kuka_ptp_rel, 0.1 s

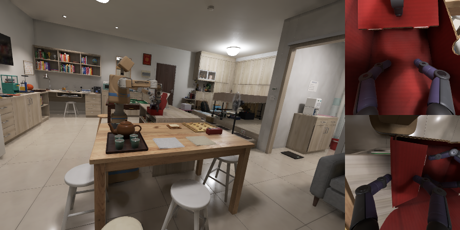R joints 96 14 -99 77 -70 12 66, 450 -89 71, 1 25 -97, 1 97 25, 47, tips 0 -32 145, 0 32 145. L joints 78 21 -92 74 -47 15 142, 449 26 18, -1 -65 -76, -100 2 0, 51, tips 0 34 146, 0 -34 146. Torso joints 456. Base. Camera -91 -1855 386, 39 90 -19, 92 -38 9

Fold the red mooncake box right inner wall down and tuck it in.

R: PTP_REL {A1 0.19, A2 -1.76, A3 -0.82, A4 -1.38, A5 -0.86, A6 -0.15, A7 0.18}
R: GRIP(17.7)
R: SET_thumb({thumb_x 0.0, thumb_y -9.0, thumb_z 2.7})
R: SET_index({index_x 0.0, index_y 13.3, index_z 4.0})
L: GRIP(69.1)
